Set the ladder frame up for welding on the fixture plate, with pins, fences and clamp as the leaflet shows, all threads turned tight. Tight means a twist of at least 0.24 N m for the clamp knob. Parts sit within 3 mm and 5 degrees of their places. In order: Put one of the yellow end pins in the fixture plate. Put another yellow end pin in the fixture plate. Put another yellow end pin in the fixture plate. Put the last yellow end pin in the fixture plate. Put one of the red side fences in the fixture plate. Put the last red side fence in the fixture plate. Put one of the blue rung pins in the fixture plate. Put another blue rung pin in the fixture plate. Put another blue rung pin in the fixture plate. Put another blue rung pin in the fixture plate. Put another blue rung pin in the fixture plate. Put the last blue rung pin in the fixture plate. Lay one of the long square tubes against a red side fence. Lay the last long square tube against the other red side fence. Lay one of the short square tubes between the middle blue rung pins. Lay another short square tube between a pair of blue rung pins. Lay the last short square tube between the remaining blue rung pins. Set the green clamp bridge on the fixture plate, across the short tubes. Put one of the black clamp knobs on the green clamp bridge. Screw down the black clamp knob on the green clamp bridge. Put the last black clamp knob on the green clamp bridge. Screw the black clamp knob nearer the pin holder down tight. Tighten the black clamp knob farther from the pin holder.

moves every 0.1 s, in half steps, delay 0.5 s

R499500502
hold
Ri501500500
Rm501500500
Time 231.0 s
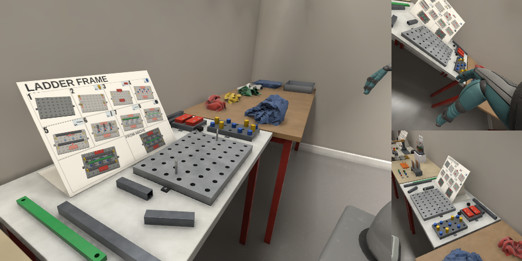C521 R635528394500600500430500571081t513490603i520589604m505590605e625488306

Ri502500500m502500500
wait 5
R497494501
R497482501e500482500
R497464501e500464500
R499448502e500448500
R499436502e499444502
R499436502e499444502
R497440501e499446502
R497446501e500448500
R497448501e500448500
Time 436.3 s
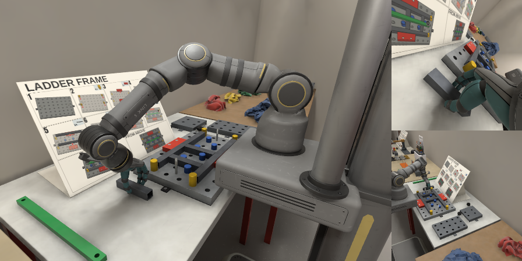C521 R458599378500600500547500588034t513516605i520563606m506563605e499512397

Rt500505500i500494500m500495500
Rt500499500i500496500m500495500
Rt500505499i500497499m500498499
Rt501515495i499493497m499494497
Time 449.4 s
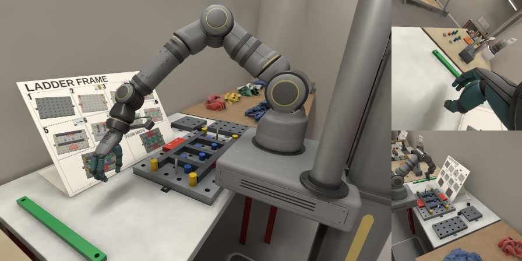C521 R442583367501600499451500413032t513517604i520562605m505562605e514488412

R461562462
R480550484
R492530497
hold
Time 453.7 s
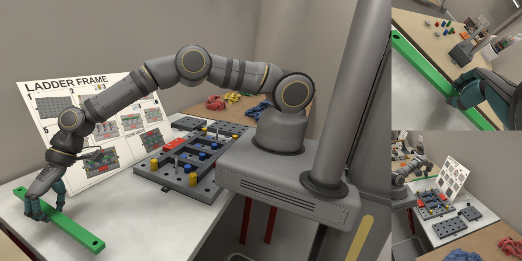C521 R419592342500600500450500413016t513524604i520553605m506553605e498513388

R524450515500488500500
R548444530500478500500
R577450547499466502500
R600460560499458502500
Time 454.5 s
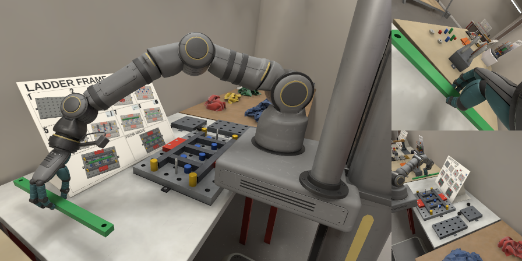C521 R424584345500600500457500410016t513524604i520553605m506553605e500506391

R620478584498450499500e557454548
R617478587498448499500
R613478594501448498500
R607480597501448498500
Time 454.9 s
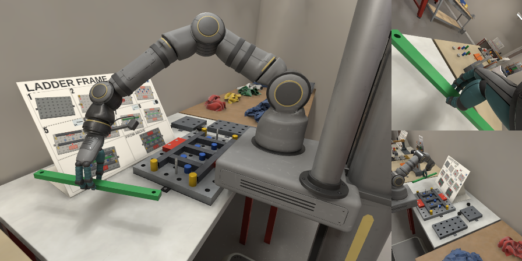C521 R443580357499600500483500401016t513524604i520553605m506553605e507494404

R603480602501450498500
R598480606499450497500
R593478613499450497500
R588478615499448497500
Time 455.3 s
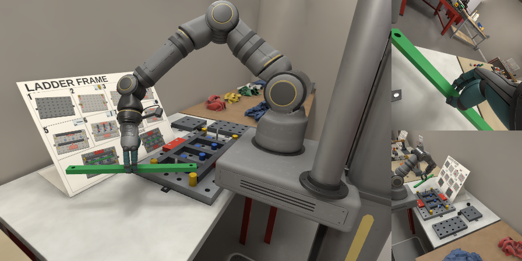C521 R463577371498600499513499401016t513524604i520553605m506553605e517485414

R585478618501448498500
R582478619501450498500
R580480619501450498500
R575486615501450498500
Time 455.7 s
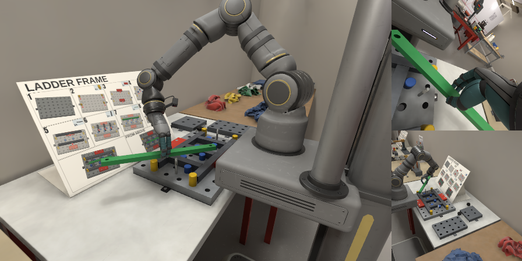C521 R480574388498600499541500409016t513524604i520553605m506553605e527480419

R566502599501454498500
R552518579501460498500
R533530548499472497500
R518532526500482500500
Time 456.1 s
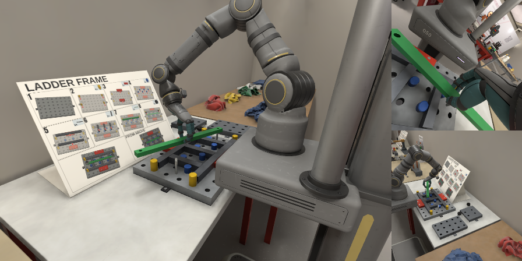C521 R494571409499600499566500425016t513524604i520553605m506553605e535476422

R507522511500492500500
R503508503
hold
hold
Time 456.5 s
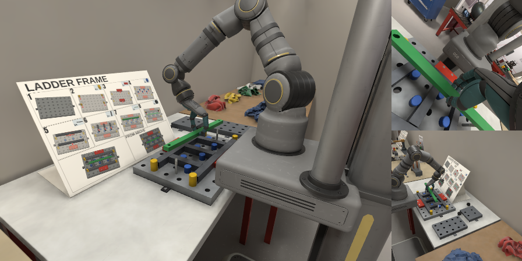C521 R505572425499600498583500445016t513524604i520553605m506553605e540475424

hold
hold
hold
R500496500
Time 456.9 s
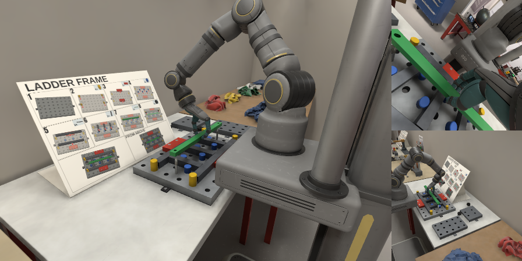C521 R506577427499600498586499449016t513524604i520553605m506553605e539478426

hold
hold
R502496501500498500500
R502498501
R502502501
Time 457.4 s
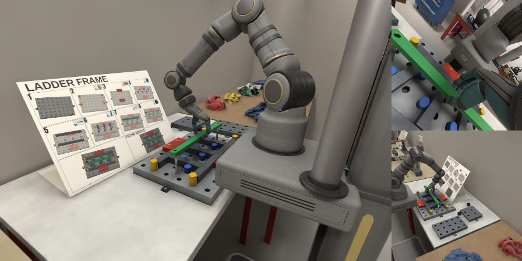C521 R506577427500600498586500449016t513524604i520553605m506553605e539478426

R502506501501498503500
R502506501
hold
R500498500
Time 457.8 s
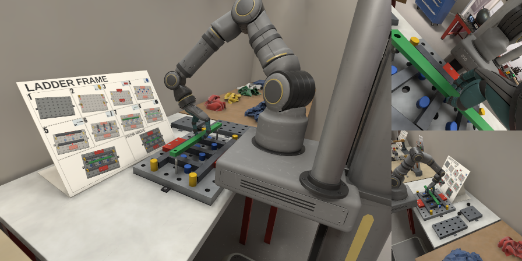C521 R506577427500600498586499450016t514524604i520553605m506553605e539478426

hold
hold
R500500500
R500504500t503524490i498488496m499487494
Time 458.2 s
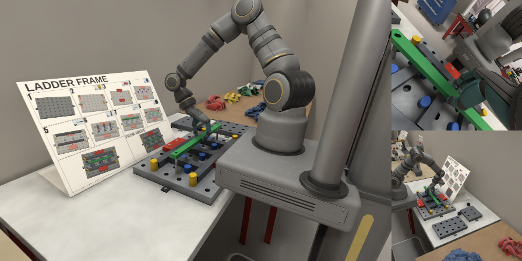C521 R506579427499600499587501451016t513524604i520553605m506553605e539478427

R500508500
R502508501
R502504501
hold
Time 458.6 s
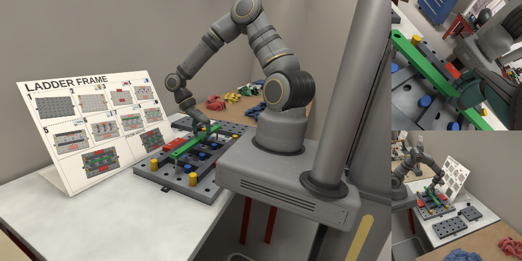C521 R506579427498600499587501451016t513524604i520553605m506553605e538478427

hold
hold
R500500500
R500506500
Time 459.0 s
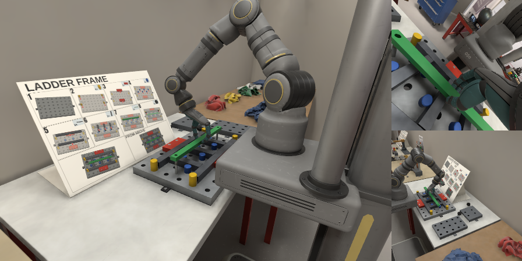C521 R506581427499600499587501451016t514524604i520553605m506553605e538479428

R500514500
R500518500
R500522500
R500522500
R502514501
hold
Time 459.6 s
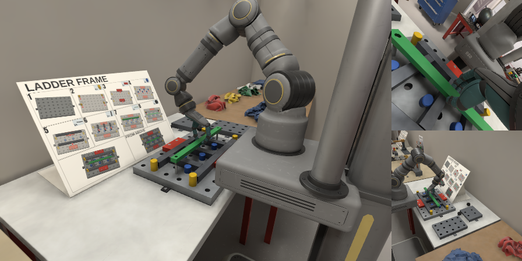C521 R506582427499600499587501451016t514524604i520553605m506553605e537480428

R502496501
hold
hold
hold
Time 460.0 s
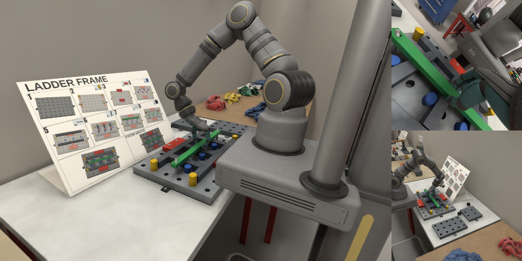C521 R506587427499600499587501451016t514524604i520553605m506553605e535483430

R500500500499500497500t502518494i498490497m499490496
Rt501506498i499497499m500497498
Rt500499500i500501500m500501500
Rt500499500i500502500
Rt500499500i500502500m500502500
Rt500498500i500502500m500502500
